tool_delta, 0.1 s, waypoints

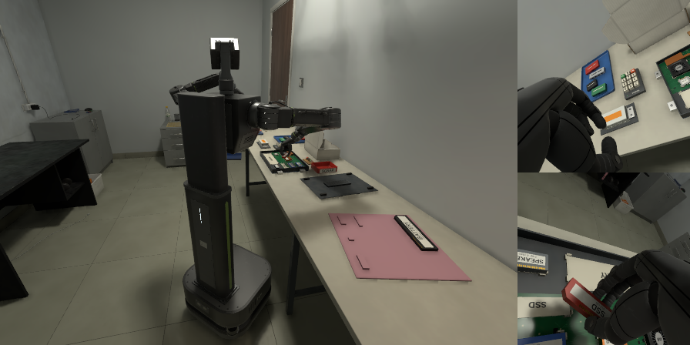R 175 497 1389, 1 100 0, -91 0 42, 17, tips 13 25 104, 19 54 105, 5 54 105, -8 35 48, -18 35 43. L -121 232 1595, 0 100 0, -85 0 -52, 5, tips 15 -27 91, 15 -52 92, 5 -36 62, -8 -33 55, -17 -33 50. Base. Camera 572, 0 41 91, 100 -1 0

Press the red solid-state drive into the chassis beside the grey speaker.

R538488505500501434486t502518494i499490497m500491496r500500501l500500500 L499500500500500500499t500500500i500500500m500500500l500500500 B500500501
